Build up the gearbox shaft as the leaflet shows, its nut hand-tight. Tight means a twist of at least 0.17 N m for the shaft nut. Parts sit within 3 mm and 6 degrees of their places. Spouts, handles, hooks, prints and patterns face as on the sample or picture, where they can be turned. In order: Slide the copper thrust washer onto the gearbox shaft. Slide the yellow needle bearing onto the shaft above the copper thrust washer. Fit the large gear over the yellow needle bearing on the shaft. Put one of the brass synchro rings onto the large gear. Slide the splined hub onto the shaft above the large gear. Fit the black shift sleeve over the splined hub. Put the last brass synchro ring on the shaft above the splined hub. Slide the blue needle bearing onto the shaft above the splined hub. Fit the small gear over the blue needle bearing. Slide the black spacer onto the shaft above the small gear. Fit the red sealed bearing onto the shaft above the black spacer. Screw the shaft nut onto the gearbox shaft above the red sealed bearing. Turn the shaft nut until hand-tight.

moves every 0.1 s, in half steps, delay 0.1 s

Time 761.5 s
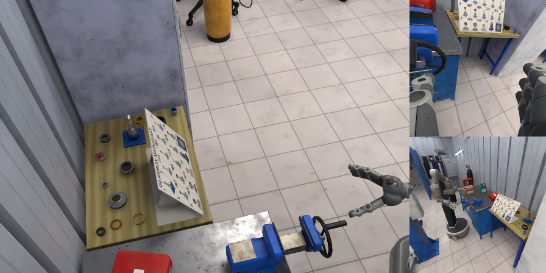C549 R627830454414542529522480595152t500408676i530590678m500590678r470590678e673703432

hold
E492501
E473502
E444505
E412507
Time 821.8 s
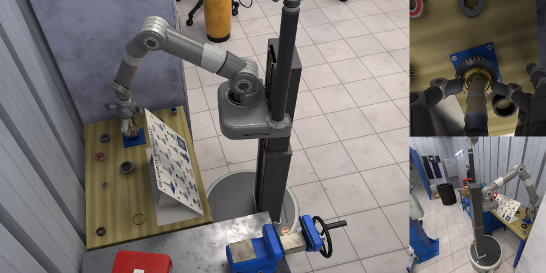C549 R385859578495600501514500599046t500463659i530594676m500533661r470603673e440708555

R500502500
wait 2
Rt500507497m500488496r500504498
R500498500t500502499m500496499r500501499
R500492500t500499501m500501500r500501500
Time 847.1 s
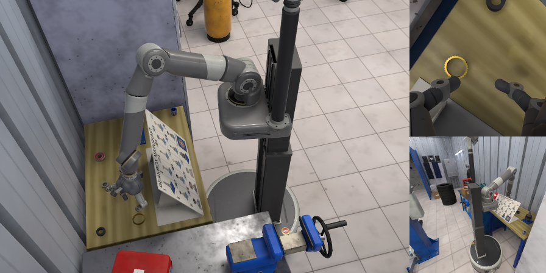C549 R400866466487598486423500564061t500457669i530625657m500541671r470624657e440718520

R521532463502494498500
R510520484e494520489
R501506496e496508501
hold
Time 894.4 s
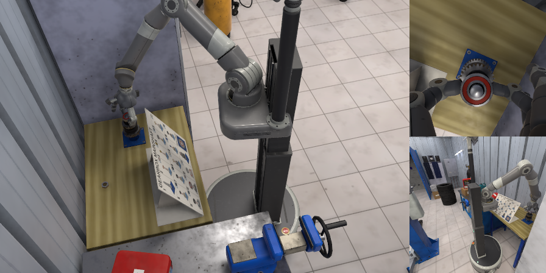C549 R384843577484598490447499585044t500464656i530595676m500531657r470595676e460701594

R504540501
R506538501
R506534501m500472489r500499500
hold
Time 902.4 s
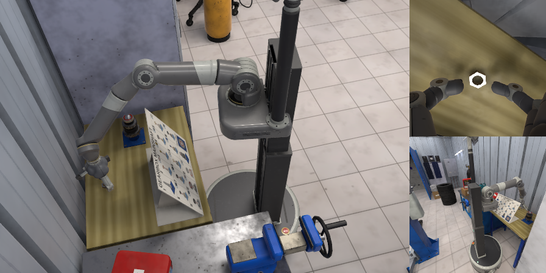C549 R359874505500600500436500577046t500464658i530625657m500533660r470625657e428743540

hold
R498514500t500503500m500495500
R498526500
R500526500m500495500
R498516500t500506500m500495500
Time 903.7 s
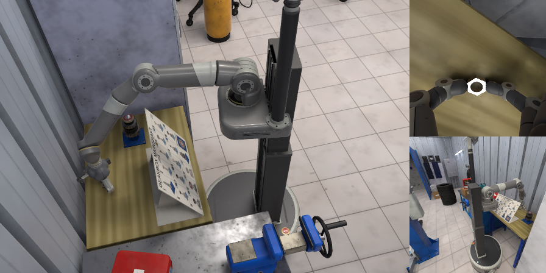C549 R359879505500600500436500577028t500471658i530624657m500522660r470623658e427748540

Ri500492506r500492506
Rt500506498i500492506m500491497r500492506
R500498500i500492506r500492506
R502486500t500506498i500492506r500492506
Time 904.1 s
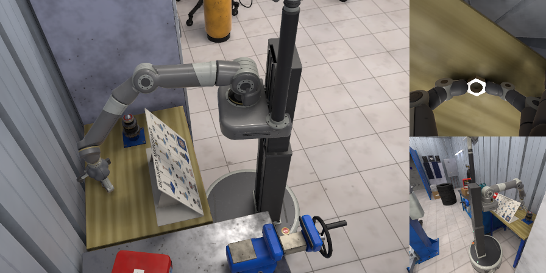C549 R359879505499600501436499577026t500472657i530617663m500521659r470617663e427747539

R502470502i500492505r500492505e500480516
R505450518500494498500i500492505r500492505e506458527
R510436541500486498500i500492505r500492505e509438537
R515436560500478498500i500492505r500492505e511436551
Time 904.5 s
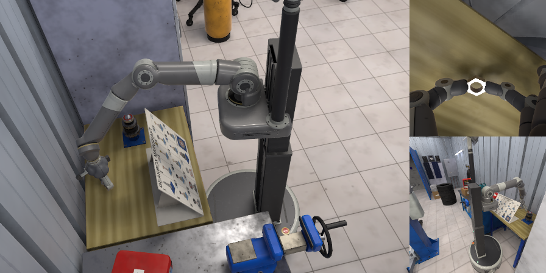C549 R360871508500600501433499574026t500472658i530608670m500521660r470607670e429738544

R521444578500474498500i500492505r500492505
R523450586502470498500i500494503r500493503
R523450586502468498500
R522448582500470498500
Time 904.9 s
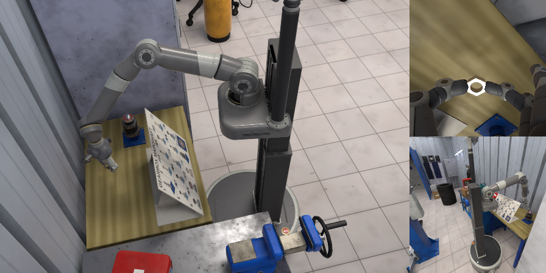C549 R364859524500600501419499559026t500472658i530599675m500521660r470598675e433724558

R522446582500470498500i500497501r500497501
R524446583500470498500e534454564
R526446581500470498500e538456563
R528450583500470498500e541456559
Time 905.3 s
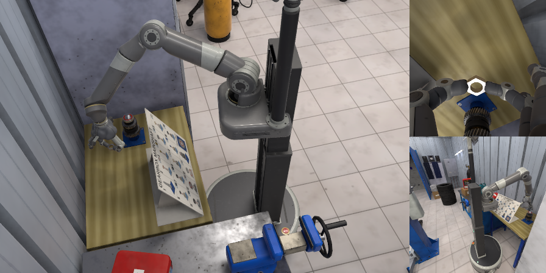C549 R370847543500600501408500538026t500472658i530596676m500521660r470595676e441713572

R532452582500470500500e542458554
R534456582500470500500e546460554
R536458584500470498500e548466552
R538464583500472498500e548470552
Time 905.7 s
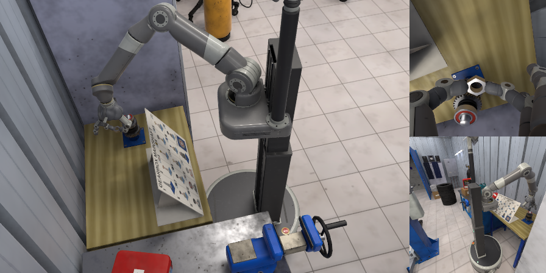C549 R377837561499600501401499515026t500472658i530596676m500521660r470595676e452704584

R538474581500474498500
R531494562500480498500
R520512542500488498500
R507512519500494498500
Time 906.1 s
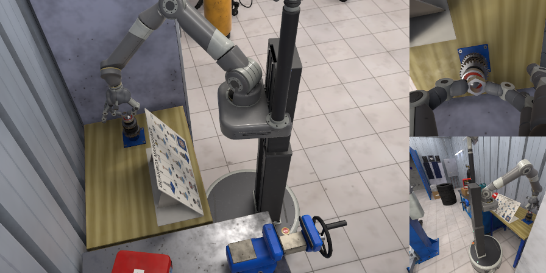C549 R384833576500600500400500498026t500472658i530596676m500521660r470595676e459701592

hold
hold
R502508500
R500518500
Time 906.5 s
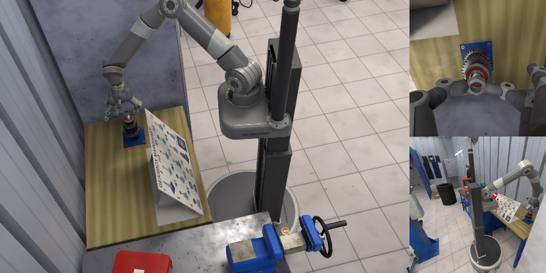C549 R385834578500600500400500496026t500472658i530596676m500521660r470595676e458701593

R500520500
R500514500
hold
R500502500
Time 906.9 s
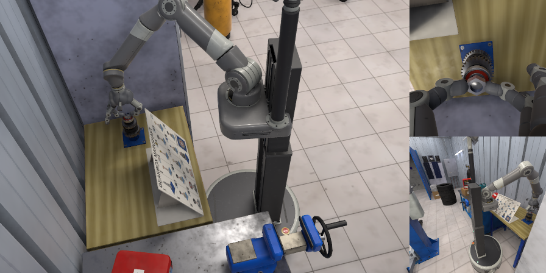C549 R385838578501600500400501496025t500473657i530596676m500521660r470595676e457703593

hold
hold
R502498500500512502500t500508497m500488495r500501500
R504496501500528502500t500510496m500485493
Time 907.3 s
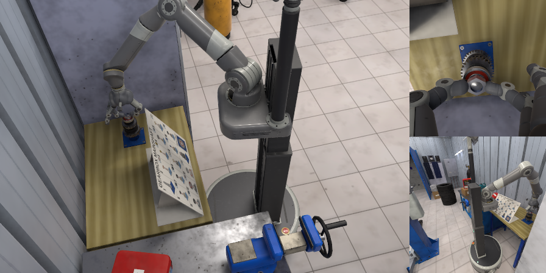C549 R385838578500600500400500500025t500473657i530596676m500521660r470595676e457703593

R502498502500558500500i500499500m500484492
R502498500500588500500m500483492r500499500e495492481
R502498500500602500500
R502498500500602500500
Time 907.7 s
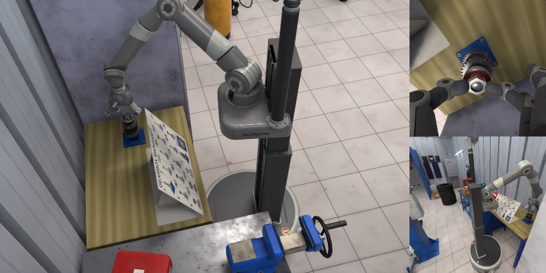C549 R385838578500600500417500555025t500474657i530594676m500522660r470595676e456701588

R502498500500602500500
R502498498500602500500
R502498498500602502500e493488469
R500498498500600502500
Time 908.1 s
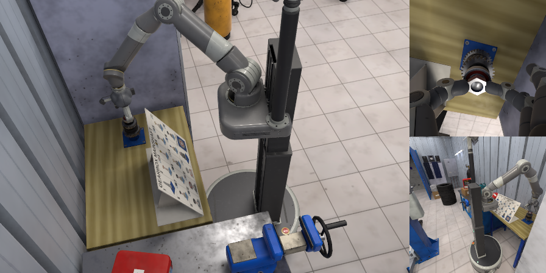C549 R385838578500600500480500598024t500474657i530595676m500522660r470594676e454698581

R500498498500602500500
R500498498500602500500
R500498498502602500500e493494465
R500498498502594500500
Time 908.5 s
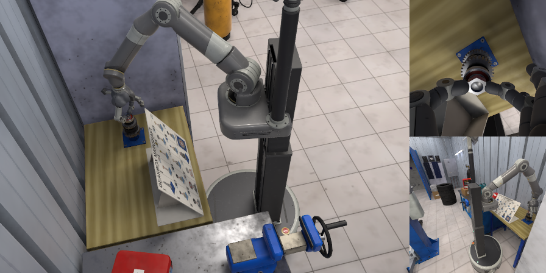C549 R385838578500600500555500584024t500474657i530595676m500522660r470594676e453697574

R498498498500558500500
hold
hold
R503490504t500507497m500487494
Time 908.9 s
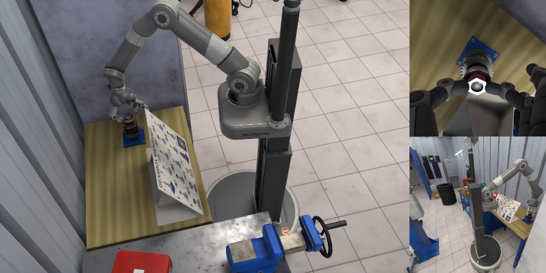C549 R385838578500600500574500567024t500474657i530595676m500522660r470594676e452696571

R509482509t500502499m500495498
R516478516t500500499m500501500
R526482523t500498499m500504500
R528492526t500499498m500507501
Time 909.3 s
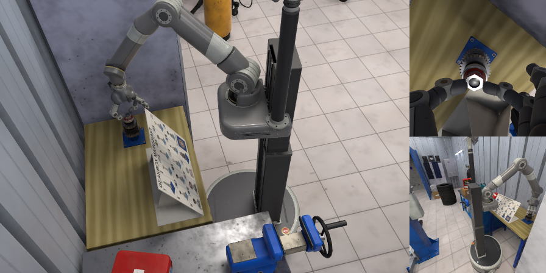C549 R388834580500600500574500567027t500470659i530595676m500520660r470594676e455693572

R526498529500500500500t500496499i500507497m500510501r500507497
R511500535t500490504i500518490m500516506r500518490
R498500545t500486514i500520489m500517516r500520489
R505500546t500477517i500519488m500524516r500516490
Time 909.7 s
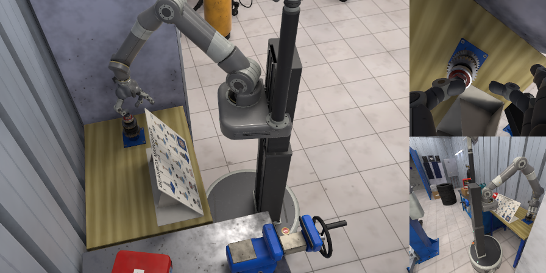C549 R391834588500600500574500567050t500463662i530609669m500536667r470608669e457693575

R522500541t500475514i500514490m500519510r500513491
R540504524t500478508i500510492m500517504r500510492
R547500505r500508494
R546500481t500493499r500505496
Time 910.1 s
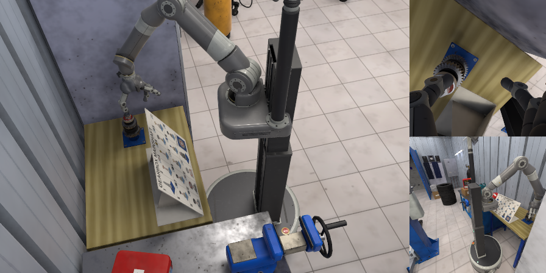C549 R398834595500600500575500567095t500439677i530623659m500558678r470622659e461690578

R537502460t500496497
R517500449i500501499e505488481
R496500446t500494498e497496480
R471498456t500492499
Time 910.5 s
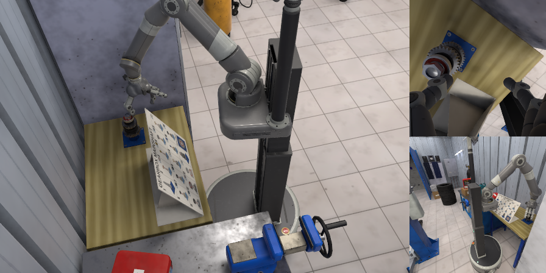C549 R403834586500600500574500567094t500442675i530624657m500559678r470625657e462687575

R455498468t500491499
R446500492t500492500
R450500515
R464500533t500498501
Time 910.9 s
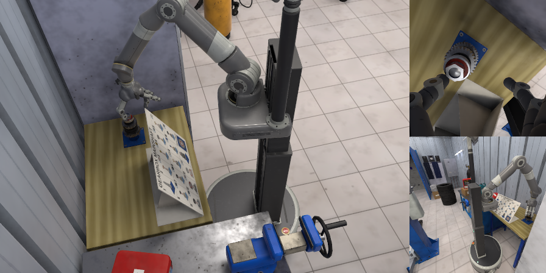C549 R393834583500600500574500567103t500433674i530624657m500559678r470625657e458691573

R482500543t500502501
R504500544t500504501
R522500541t500506501
R540500526t500507501
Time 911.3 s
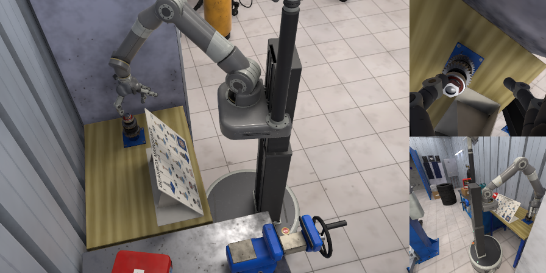C549 R392834593500600500574500567103t500433675i530624657m500559678r470625657e458693577

R550500507t500508501
R550500481t500508501e522478497
R541500460t500504501e517480489
R517498449e507486479
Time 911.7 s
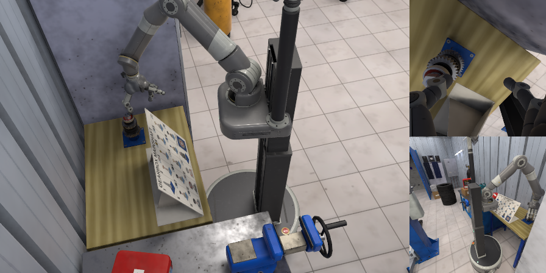C549 R402834591500600500575500567093t500443676i530624657m500559678r470625657e463688577

R496500448t500498500e494494475
R473500455t500495500e485504478
R457500468t500491500e478514485
R448500491t500490499e477520495
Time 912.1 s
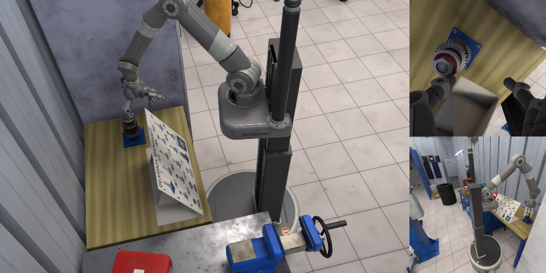C549 R399834582501600500574500568090t500446676i530624657m500559678r470625657e460689573

R447500512t500489499e478522503
R466500517t500493499e487514506
R489500508
hold
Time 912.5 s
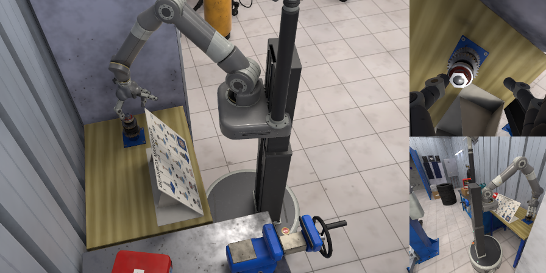C549 R392834584500600500574500567102t500435675i530624657m500559678r470625657e457692574

hold
R493500521t500503500
R490500542
R505500546t500504500
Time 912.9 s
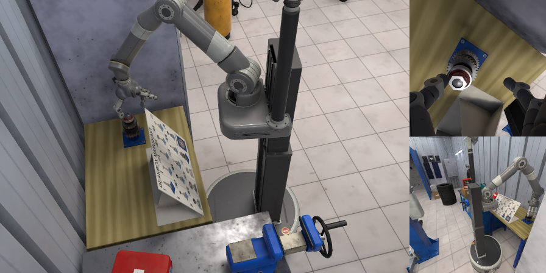C549 R391834588500600500574500567101t500435675i530624657m500559678r470625657e457693575

R524500541
R542500526t500505501
R552500509t500506501
R552500480t500506501
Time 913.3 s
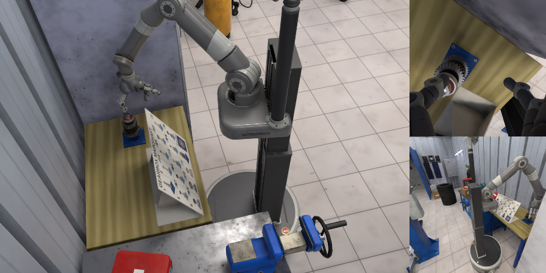C549 R397834595500600500575500566098t500438676i530624657m500559678r470625657e461690578

R540502458
R517500449
R496500448t500498500
R475500455t500495500e487506484
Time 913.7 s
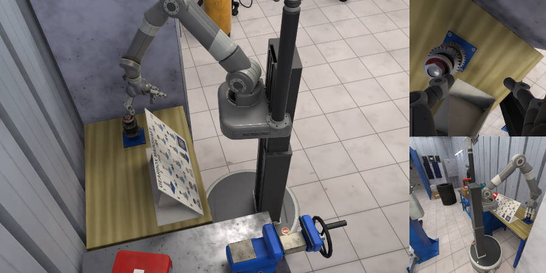C549 R402834586500600500574500567091t500445676i530624657m500559678r470625657e462687574

R459500468t500493500
R448500491t500492499
R447500514t500492499
R461500536t500495499
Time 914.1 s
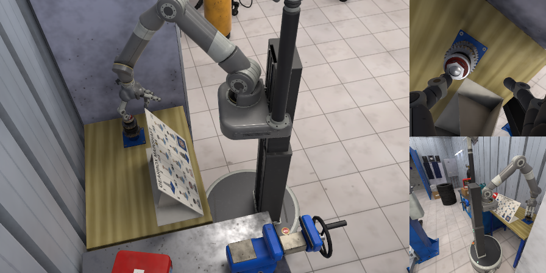C549 R393834583500600500574500568099t500437676i530624657m500559678r470625657e458691573

R481500547t500497500
R505500548
R524500541t500501500
R540500526t500504500
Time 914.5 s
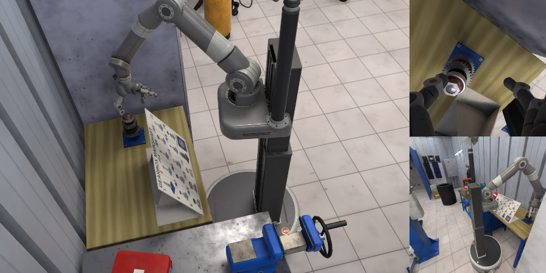C549 R392834592500600500574500567105t500432675i530624657m500559678r470625657e458692577

R550500509t500506500
R550502481t500507501
R544504457t500506501e516482487
R520502444e505488481
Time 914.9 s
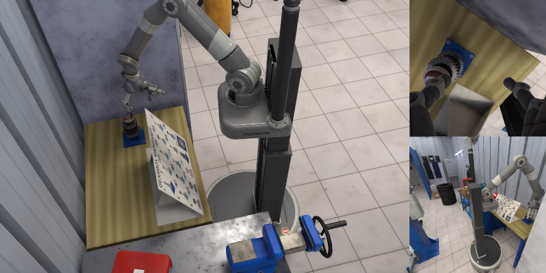C549 R402834591499600500575501566095t500441676i530624657m500559678r470625657e463688577

R496500446e494496475
R473500455t500496500e484504476
R457500468t500494500e478514485
R441500484t500493500e473522492
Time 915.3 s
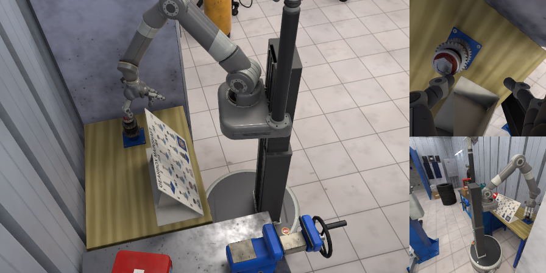C549 R399834582500600500574500568093t500443676i530624657m500559678r470625657e460688573

R435500497t500493499e471528496
R458502502t500495499e482520499
Rt500498499e494506501
R500498498t500501500
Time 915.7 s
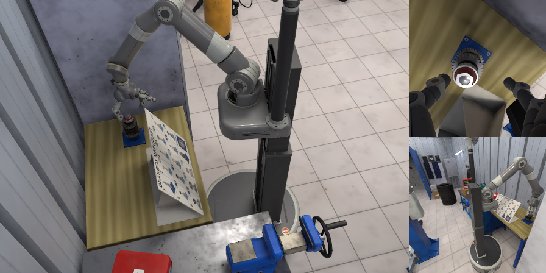C549 R390834582501600500574500567100t500436675i530624657m500559678r470625657e456693572

hold
R498500498500498500500t500506500m500495500
R491500493500484500500t500512500m500488500
R484498486500470500500m500488500
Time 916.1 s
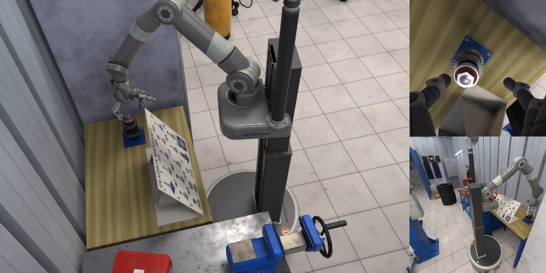C549 R389834581500600500570500571091t500441676i530624657m500556678r470625657e456693572

R482500485500464500500t500509500m500488495
R484502484500464500500t500506500m500488488
R488502490500464500500t500509492m500487483
R493502495500464500500t500511487m500488487
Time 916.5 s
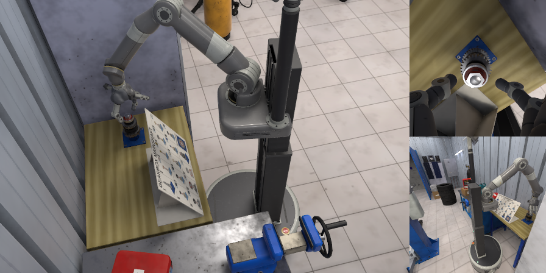C549 R385834578500600500548500588064t500451675i530624657m500538667r470625657e454695573

R498506498500464500500t500512484m500496493
R500508500500464500500t500511488m500497498
R500510500500464500500t500506498i500499501m500498499
R500512500500464500500t500501504i500495504m500493497r500497503e499510522
